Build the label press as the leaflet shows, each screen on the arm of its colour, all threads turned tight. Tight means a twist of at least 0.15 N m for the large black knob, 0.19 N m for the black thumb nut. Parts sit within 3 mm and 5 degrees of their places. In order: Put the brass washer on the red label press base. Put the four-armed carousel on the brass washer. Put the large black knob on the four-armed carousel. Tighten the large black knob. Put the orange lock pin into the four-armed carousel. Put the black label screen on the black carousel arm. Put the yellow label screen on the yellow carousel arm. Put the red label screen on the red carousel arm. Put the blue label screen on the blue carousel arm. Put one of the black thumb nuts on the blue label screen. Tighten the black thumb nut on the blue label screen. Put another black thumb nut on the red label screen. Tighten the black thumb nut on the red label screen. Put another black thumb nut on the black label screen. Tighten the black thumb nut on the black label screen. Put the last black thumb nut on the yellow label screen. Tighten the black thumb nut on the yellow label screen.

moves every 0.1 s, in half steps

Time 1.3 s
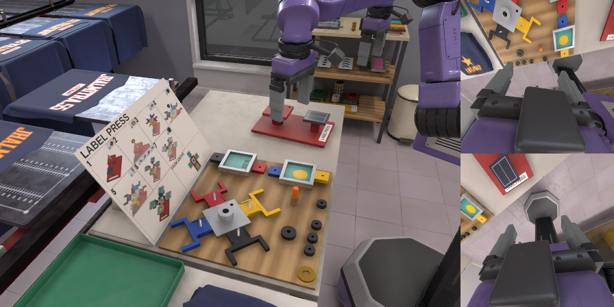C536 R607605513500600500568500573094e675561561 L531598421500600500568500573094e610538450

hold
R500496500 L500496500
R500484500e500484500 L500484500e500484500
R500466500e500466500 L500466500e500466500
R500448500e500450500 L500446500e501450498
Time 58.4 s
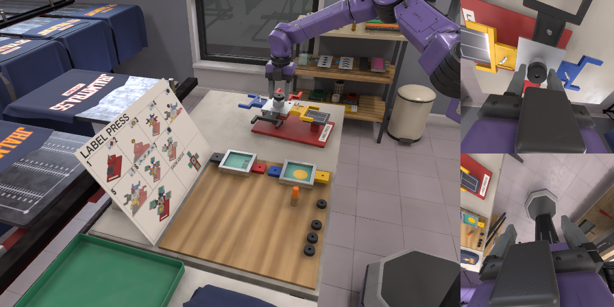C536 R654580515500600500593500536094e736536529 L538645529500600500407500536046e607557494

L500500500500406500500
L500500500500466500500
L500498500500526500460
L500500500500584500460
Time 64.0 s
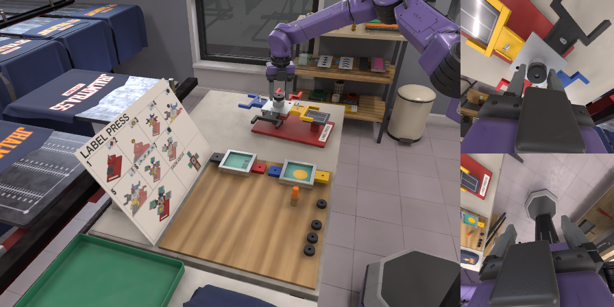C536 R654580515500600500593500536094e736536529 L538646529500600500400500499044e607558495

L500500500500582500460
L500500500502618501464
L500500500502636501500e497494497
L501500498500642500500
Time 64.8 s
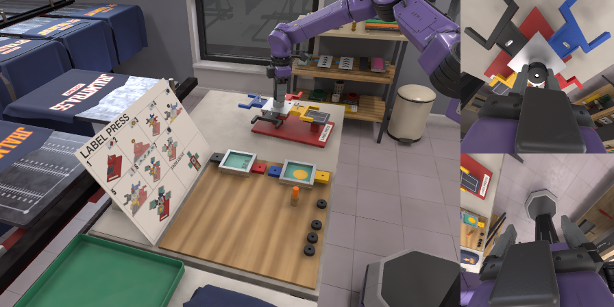C536 R653580515500600500593500536094e736536529 L538646529500600500493500600036e606556494

L501500498500642500500e492488493
L501500498501642498500
L501500498501642498500e494492495
L501500498500644500505
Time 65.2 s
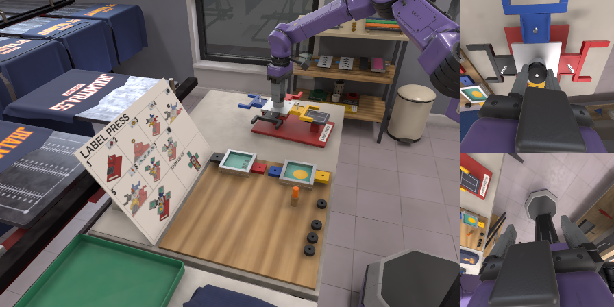C536 R653580515500600500593500536094e736536529 L538646529500600500570500572036e604554492

L501500498500644500500
L501500498500642500500e487488491
L501500498498642499500
L500500497498642499500e487490491
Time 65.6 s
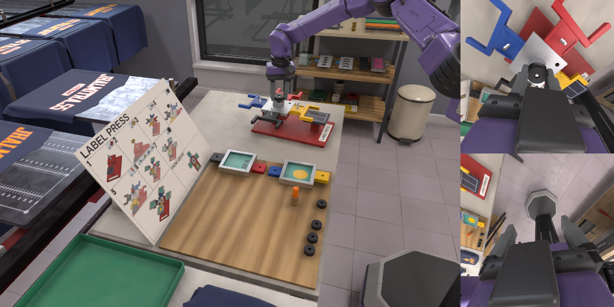C536 R653580515500600500593500536094e736536529 L538646529500600500600500495036e603552491

L500500497498642499500
L500500497500642500500e485488490
L500500497500642500500
L500500497500640500500
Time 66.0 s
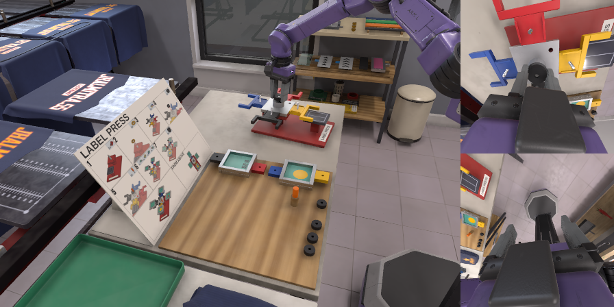C536 R654580515500600500593500536094e736536529 L539646529499600500563501422036e600550489

L500500497498628499500e482488487
L500500497498612499500
L500500497500590500500
L500500497500572500500
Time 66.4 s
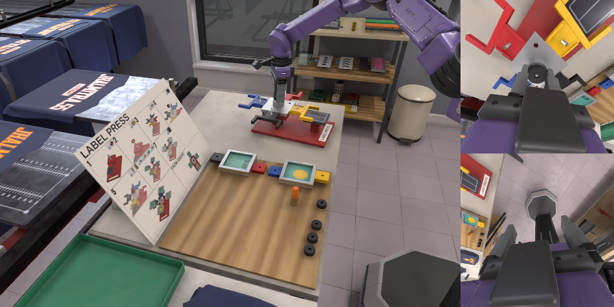C536 R654580515500600500593500536094e736535529 L539646529500600500504500400036e597548487

L500500497500554500500
L500500497500540500500e497500497
L498500499500524500500
hold
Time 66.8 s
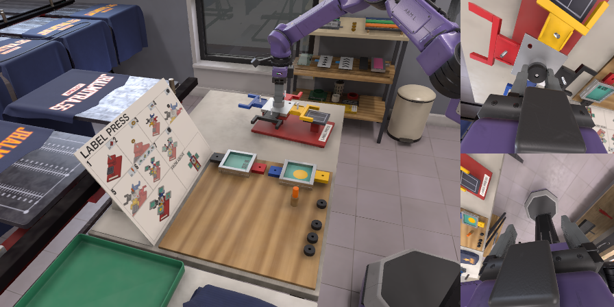C536 R653580515500600500593500536094e736536529 L538646529500600501482501402037e596547486

L501500498
hold
hold
L501500498498502499511
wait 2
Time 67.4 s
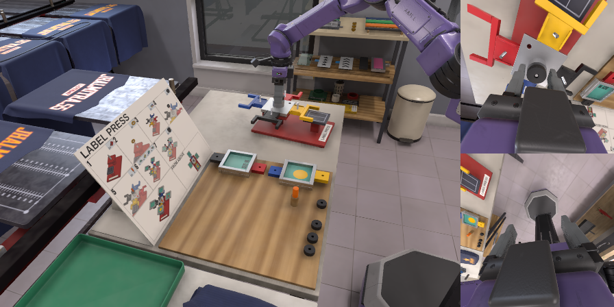C536 R653580515500600500593500536094e736536529 L538646529500600500481500402048e596548486

L500498500
L500490500
L500478500
L501458490502496501500
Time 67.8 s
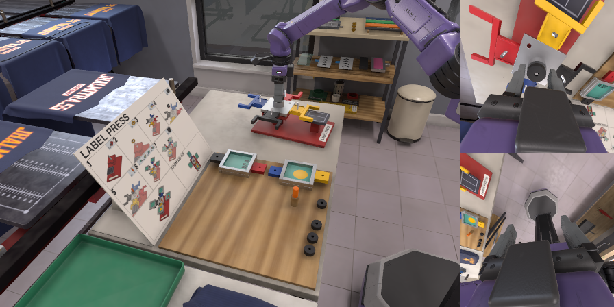C536 R653580515500600500593500536094e736536529 L538644529501600500481500402048e596547486

L501442472502488501500
L501446438499474502484
L499470397500458500500e525442471
L500498365498442499500
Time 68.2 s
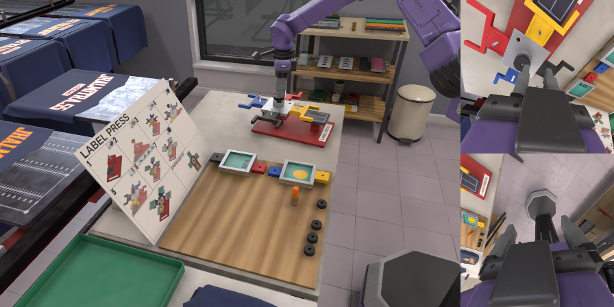C536 R654580515500600500593500536094e736536529 L539636517500600500497500400032e599538482

L499512348500430500500
L498518346498422499500e508462470
L500518344498416499500e502470473
L501518345498414499500e497478476
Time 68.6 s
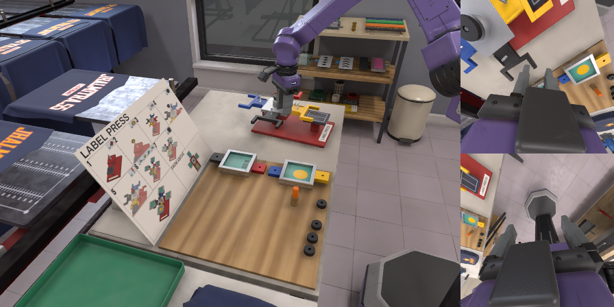C536 R653580515500600500593500536094e736536529 L538639491500600501542500409032e601531476

L501516348497412500500e490480475
L500516350499412502500e482484474
L500516350500410500500e474490472
L500518347500412500500
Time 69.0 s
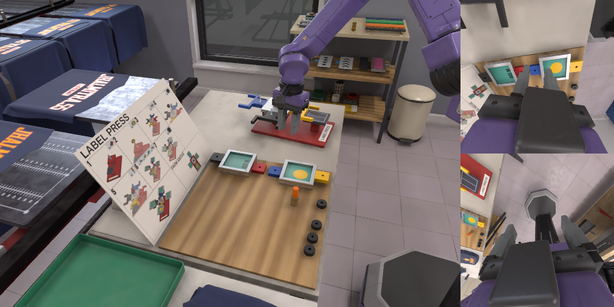C536 R654580515500600500593500536094e736536529 L539642465500600501583501444032e598527471

L500518347498414499500
L500516347498418499500e449500464
L501516345498422499500e443504459
L499520351497430500500e438510455
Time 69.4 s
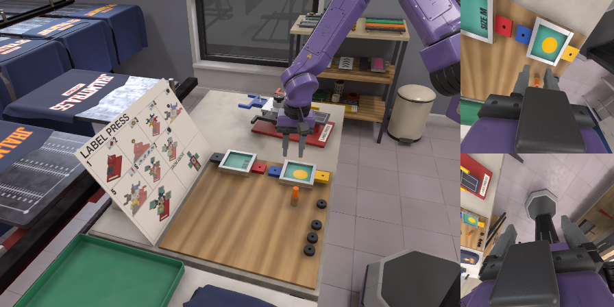C536 R653580515500600500593500536094e736536529 L539645439500600501599500489032e590527464

L500528365497440500500e437516451
L499534397499456502500e441520455
L501542435499472502500
L500538469
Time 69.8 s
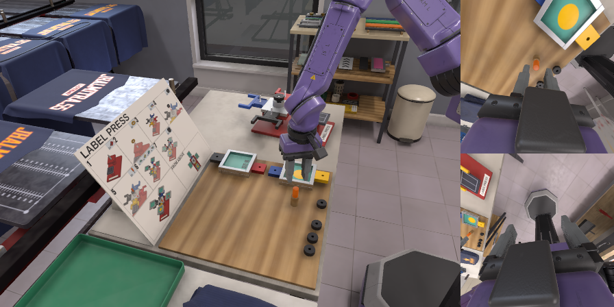C536 R653580515500600500593500536094e736536529 L539651422500600501599500515032e579530456

L501530490
L498516499
L499508502
L500504500500500500500
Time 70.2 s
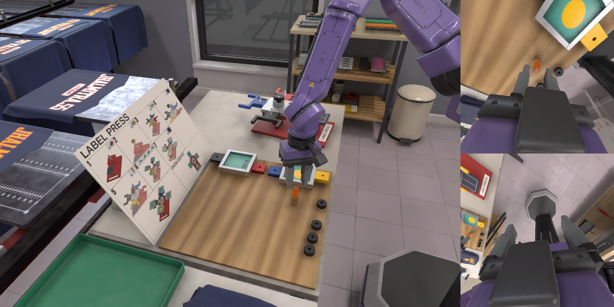C536 R653580515500600500593500536094e736536529 L539654421500600500599500515032e576532454

hold
hold
hold
L500512500
L501526498
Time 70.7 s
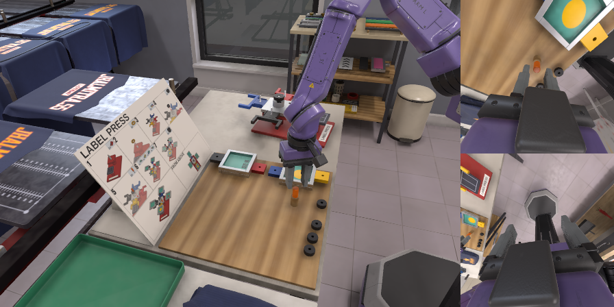C536 R653580515500600500593500536094e736536529 L539655421500600500599500516032e576532454

L501536496
L501538496
L501530496
L501520498
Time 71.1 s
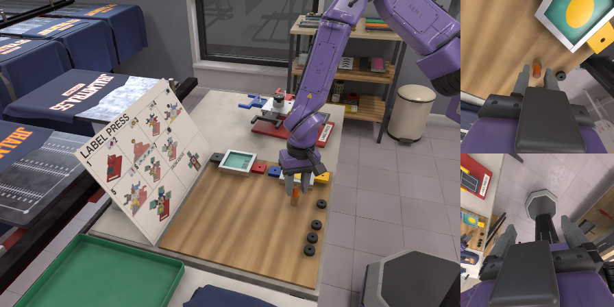C536 R653580515500600500593500536094e736536529 L539661421500600500599500516032e572535451

L501510498
hold
hold
hold
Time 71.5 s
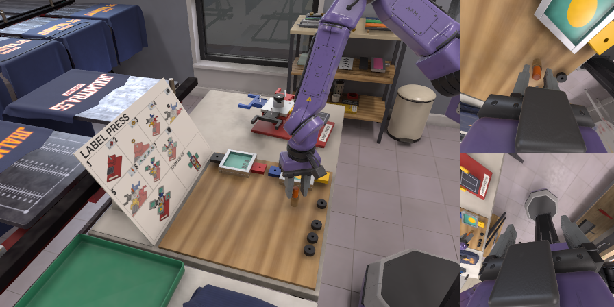C536 R653580515500600500593500536094e736536529 L539663420500600500599500516032e571536450

L500500500500500500490
hold
L500500503
hold
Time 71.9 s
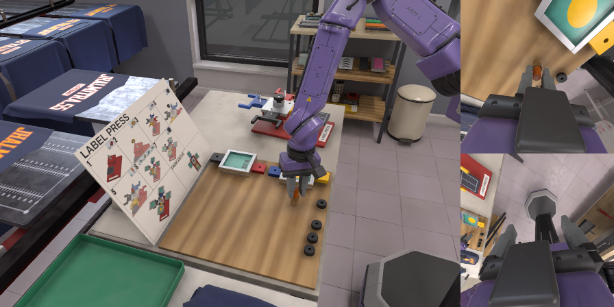C536 R653580515500600500593500536094e736536529 L539663421500600500599500516022e571536450

L499500502500500500478
L500500500
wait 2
L501492498
L500480500
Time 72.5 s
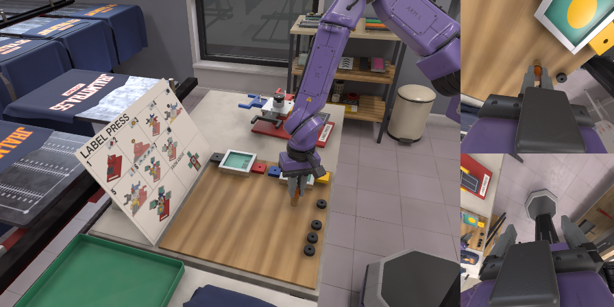C536 R653580515500600500593500536094e736536529 L539662421500600500599500516014e571536451

L500456500e529480525
L500432506500498500500
L504420530500490500500
L508428573500474500500
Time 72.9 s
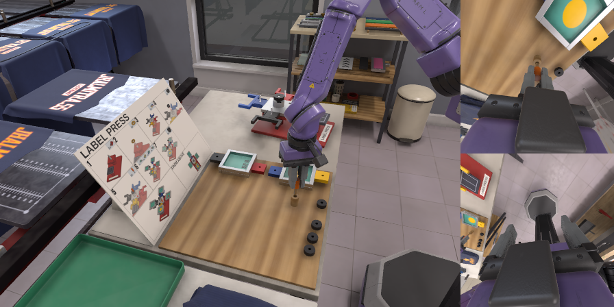C536 R653580515500600500593500536094e736536529 L539653422499600500598500517014e578531455

L513446611500458500500
L513466638500446497500e589500590
L514476649501440498500e587512586
L514482652501434498500e585518579
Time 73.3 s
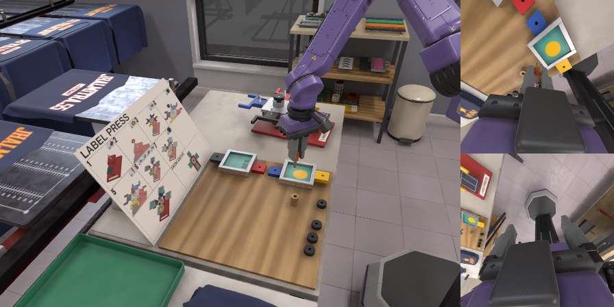C536 R654580515500600500593500536094e736536529 L541645443500600499590501544014e593530470

L514482652503430500500e583518566
L516484651503426500500e578522557
L516482651503424500500e572524548
L516484651501422498500e564526542
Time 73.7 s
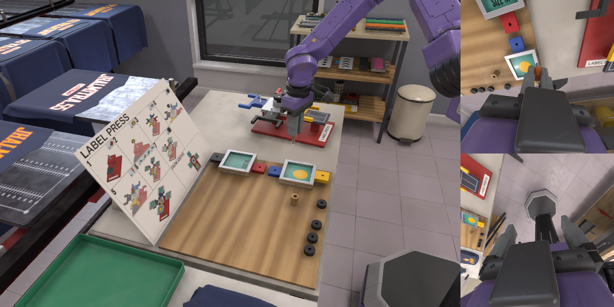C536 R654580515500600500593500536094e736536529 L543642468500600499564501577014e607533481

L514482652501422498500e549518526
L514484652501422498500e531510513
L514482652503424500500e515502505
L514480652503426500500e503504505
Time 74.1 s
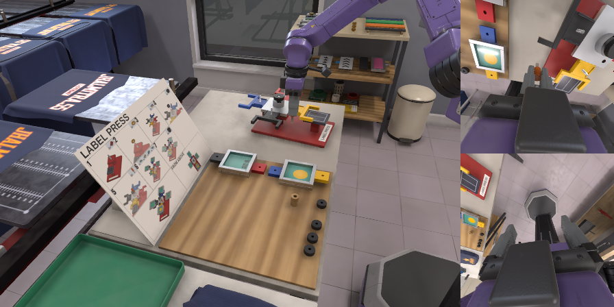C536 R654580515500600500593500536094e736536529 L546639494500600499523501597014e614536485

L514480652502430501500e495510506
L514482652502434501500e491522513
L512488645502440501500e490536521
L513498630503450500500e489546528
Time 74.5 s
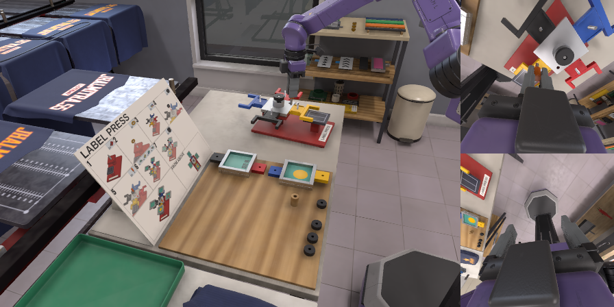C536 R654580515500600500593500536094e736536529 L548636520500600499483501599014e613540487

L509514597503464500500
L506528558503480500500
L502532525502490501500
L499526507
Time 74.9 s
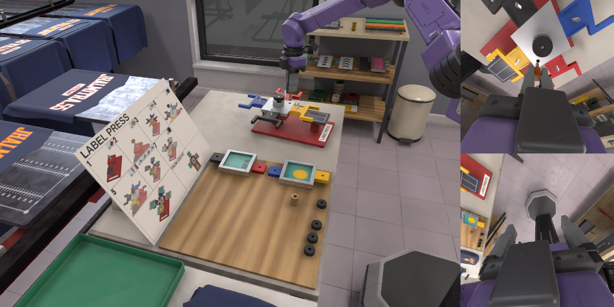C536 R653580515500600500593500536094e736536529 L550640533500600500468500595014e612546491

L499516502
hold
L500504500
hold
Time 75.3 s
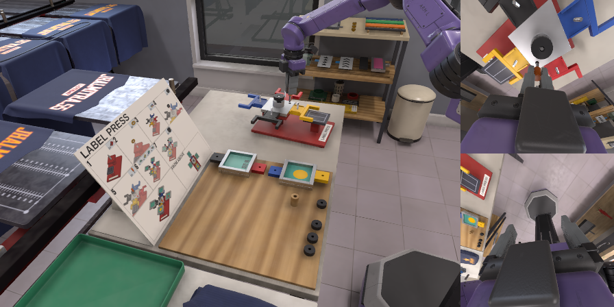C536 R654580515500600500593500536094e736536529 L549642533500600500467500594014e611548491

hold
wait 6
L502502501
L503504500
L503508500
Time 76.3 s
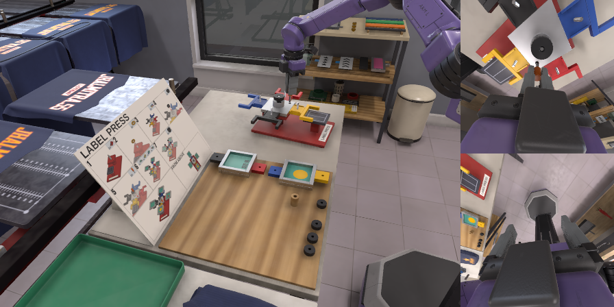C536 R653580515500600500593500536094e736536529 L550642533500600500467500594014e611548491

L501510498
L500512500
L500512500
L500512500
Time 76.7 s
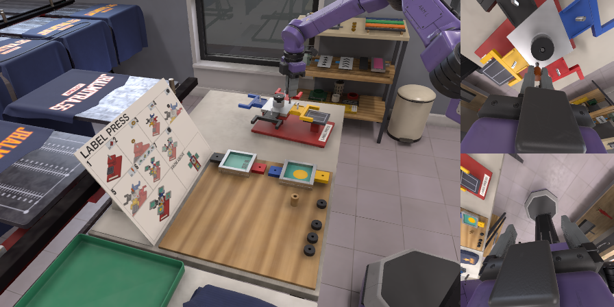C536 R653580515500600500593500536094e736536529 L550644533500600500467500594014e611549492

L500512500
L500512500
L500512500
L500512500
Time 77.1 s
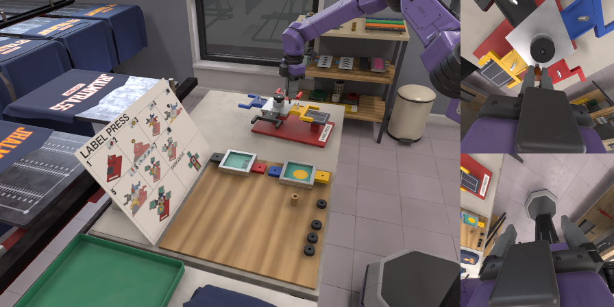C536 R653580515500600500593500536094e736536529 L550646533500600500467500594014e610550492

L500512500
L500512500
L500512500
L500512500
